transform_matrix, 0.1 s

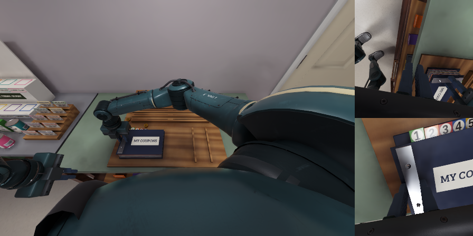R 514 -9 76, 0 0 -100, -58 -82 0, 23. L 421 186 152, 17 -23 -96, 79 -56 27, 7. Base. Head -35 49. Camera 93 -45 609, 54 -38 -75, -58 -81 0
right matrix: 0.816 -0.578 0.000 0.514 -0.578 -0.816 0.002 -0.009 -0.001 -0.001 -1.000 0.076; gripper: 0.023
left matrix: 0.594 0.787 0.166 0.421 0.800 -0.555 -0.229 0.186 -0.088 0.268 -0.959 0.152; gripper: 0.007
base: 0.000 0.000 0.000
head: -0.619 0.852

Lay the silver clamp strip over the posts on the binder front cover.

right matrix: 0.816 -0.578 0.000 0.516 -0.578 -0.816 0.001 -0.010 0.000 -0.001 -1.000 0.075; gripper: 0.000
left matrix: 0.594 0.787 0.166 0.421 0.800 -0.555 -0.229 0.186 -0.088 0.268 -0.959 0.153; gripper: 0.009
